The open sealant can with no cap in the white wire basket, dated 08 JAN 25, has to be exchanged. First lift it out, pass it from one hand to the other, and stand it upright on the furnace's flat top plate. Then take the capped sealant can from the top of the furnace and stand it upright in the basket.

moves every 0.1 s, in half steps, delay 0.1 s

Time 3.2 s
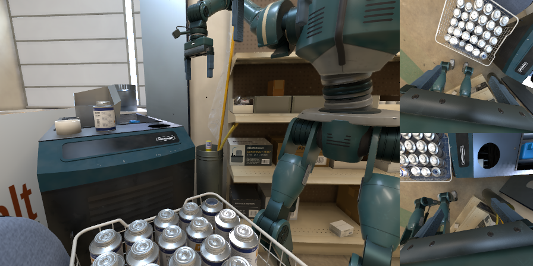C510 R499478432500600500432500574110e536387486 L532467343500600500432499573110e592423299

hold
E490492
E465472
E431445
E402421
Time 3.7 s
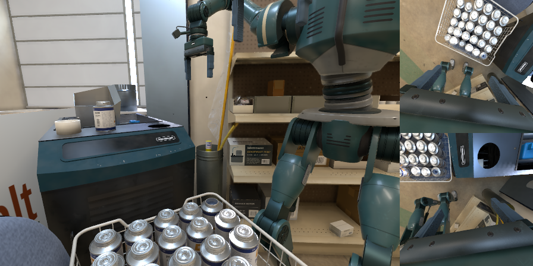C510 R499478432500600500432500574110e536387486 L531467343500600500432499573110e592423299

E389410
E396416
E423438
hold
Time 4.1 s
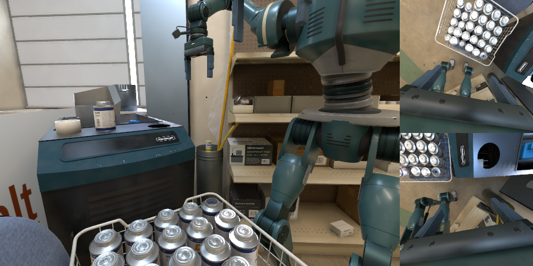C510 R499478432500600500432500574110e536387486 L532467343500600500432499573110e592423299

hold
hold
hold
hold
hold
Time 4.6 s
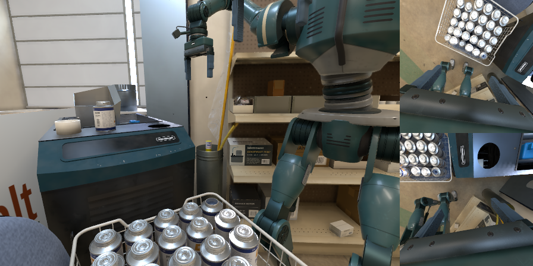C510 R499478432500600500432500574110e536387486 L532467343500600500432499573110e592423299

hold
E509507
E532527
E560550
E579566
E576564
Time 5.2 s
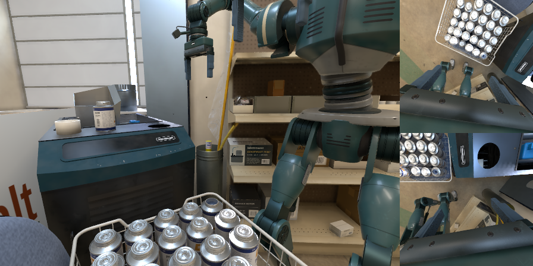C510 R499478432500600500432500574110e536387486 L532467343499600500432499573110e592423299

E553544
hold
hold
hold
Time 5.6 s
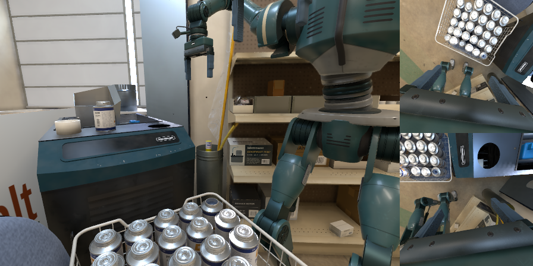C510 R499478432500600500432500574110e536387486 L532467343500600500432499573110e592423299

hold
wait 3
R498500498500498500500
R492502496498494500500
R484504491494490500500
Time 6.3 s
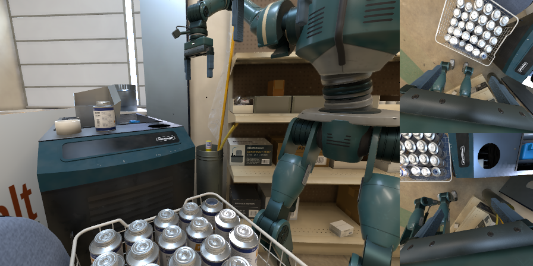C510 R499478431500600499431500573110e536387486 L532467343499600500432499573110e592423299

R479506485492486500500e477534517
R471506479490480500500e469548522
R465510474486474499500e463558522
R461514472484470499500e459566520
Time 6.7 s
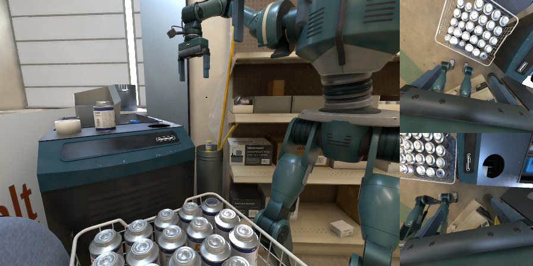C510 R493479428501600493423505564110e531394489 L532467343499600500432499573110e592423299

R458516468482468499500e455576516
R454520464482468499500e453586514
R456524462480466499500e454594508
R458528460480466501500e458600504
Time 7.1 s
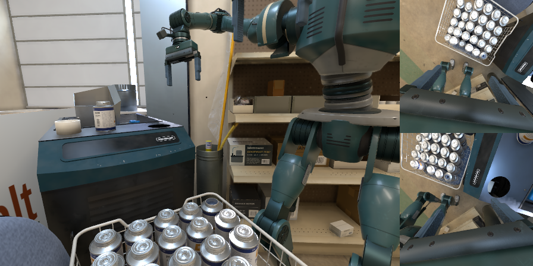C510 R484483421505598481411513543110e522409493 L532467343499600500432499573110e592423299

R460534458478466501500e462602498
R464538458478468499500
R470540456480468499500
R476542457480470499500
